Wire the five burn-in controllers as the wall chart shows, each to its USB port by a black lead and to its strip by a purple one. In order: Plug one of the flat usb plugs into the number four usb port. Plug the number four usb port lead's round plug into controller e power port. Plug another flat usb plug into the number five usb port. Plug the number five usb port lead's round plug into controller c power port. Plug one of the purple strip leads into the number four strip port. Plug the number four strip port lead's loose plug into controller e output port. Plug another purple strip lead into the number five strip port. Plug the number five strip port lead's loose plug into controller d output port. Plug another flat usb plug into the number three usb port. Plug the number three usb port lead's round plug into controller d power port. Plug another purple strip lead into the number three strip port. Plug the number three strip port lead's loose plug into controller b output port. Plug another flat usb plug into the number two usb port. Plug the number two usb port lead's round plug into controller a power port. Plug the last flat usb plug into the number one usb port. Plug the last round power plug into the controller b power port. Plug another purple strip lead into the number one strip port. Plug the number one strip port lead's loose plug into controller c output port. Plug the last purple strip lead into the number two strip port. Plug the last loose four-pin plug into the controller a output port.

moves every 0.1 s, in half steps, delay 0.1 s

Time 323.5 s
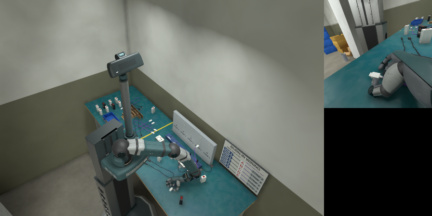C540 R522905483454564438419500559018t517524606i517571608m506543574e522800493

Rt500507498i501492497
Ri501494498
Rt500497501i499505502m500500502
Rt500498502i500500503
Rt500501502i500497502
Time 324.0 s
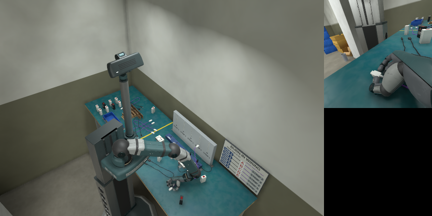C540 R522906483455565439419499559012t518528605i518566607m506543573e522800493

Ri500495500
Rt500505500i500495500
Rt499505499i500495500
hold
Rt499498500i500499500
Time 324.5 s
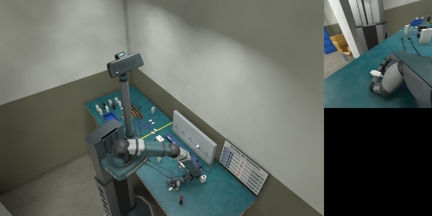C540 R522906483454564439419500559006t518532607i518561608m506543574e522800493

Rt500501499i501497499m500500499
Rt500503498i501495498m500500497
Rt500505498i501494497
Rt500506498i501494497m501500497
Rm501500497
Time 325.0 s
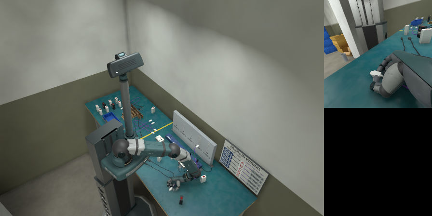C540 R522906483455565439419499559005t518532606i518559608m506544572e522800493

hold
Ri501493497m500500497
Rm500500497
hold
Rm500500497
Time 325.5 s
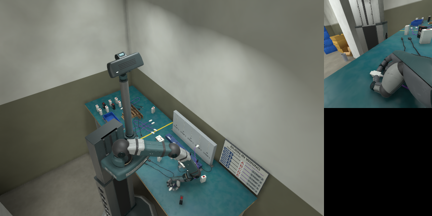C540 R522906483455565439419499559005t518533606i519560608m506545570e522800493

hold
hold
R500500500m501500497
R500496500
hold
Rt500504498i500494497m500500497
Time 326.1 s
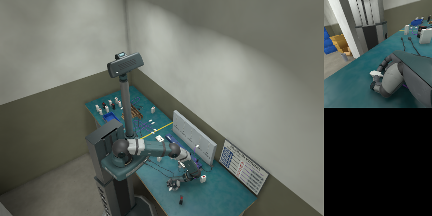C540 R522905483454564438419500559005t518533606i518559608m507545565e522799493

Rt500502499i500496498m500500498
Rm500499500
R500498500t500503499i501495498m500499503
R500492500t501507497i502492496
R500486500t501511494i502487493m500500501
R500480500t502513493i503486492m500500499
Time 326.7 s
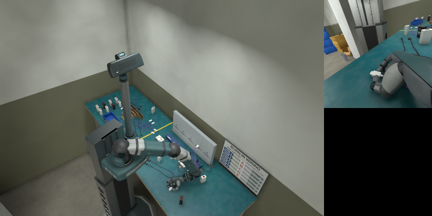C540 R522904483455564438419500559004t518533606i518559609m507544566e523798493

R500476500t501513493m500500498
R500476500m500501498
R500482500
R500488500i499486491m500500499
hold
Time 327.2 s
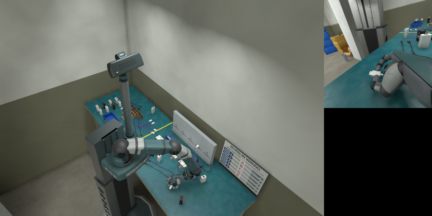C540 R522899484455564438419500559004t517533606i522559609m507545564e524792493

hold
hold
hold
R500490500501500496500
R502480502502500490500t503513494
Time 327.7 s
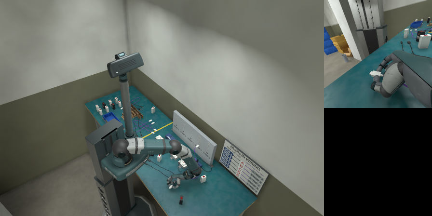C540 R522898484455564438419500559004t517533606i519560609m507545563e524791493

R503462507503498484500
R504444511504496478500
R506430513505496470500t503514492i503484490
R506422513506496466500t503517490i503482488
R506426513506498464500t503520488i505480486
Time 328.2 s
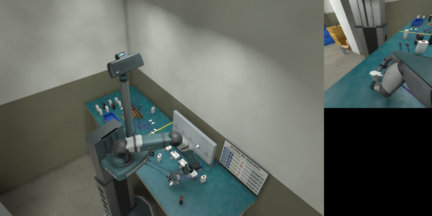C540 R524886486470574439419515557004t518533606i518559609m507545563e522763496

R510436514504500466500t502523486i505478484
R514450514502504466500t503525484i506476481
R518462515499510467500t503527482i506474479
R520472515497512467500t503526483i506475480m500501499
R519478517499514467500t502522486i505478484m500501498
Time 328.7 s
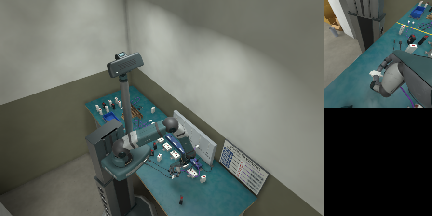C540 R528872491493580441430538560004t519533607i518559609m507545563e514741497

R519480517499516467500t502519489i504481487
R519480517501516468500t501515492i503485490m500501498
R519480517504516466500t501513493i503486491m500500499
R519480517506516466500m500500501
R519478519505516468500
